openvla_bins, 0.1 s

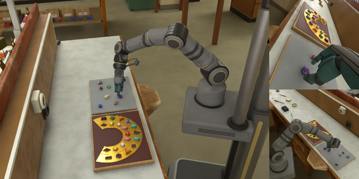R -72 14 1341, 3 82 57, -27 56 -79, 17, tips 12 19 104, 12 60 105, 5 36 62. Base. Camera 808, -3 -82 -57

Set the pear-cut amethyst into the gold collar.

128 131 130 128 127 128 54 128 128 128 128 128 128 128 128 128 128 128 128
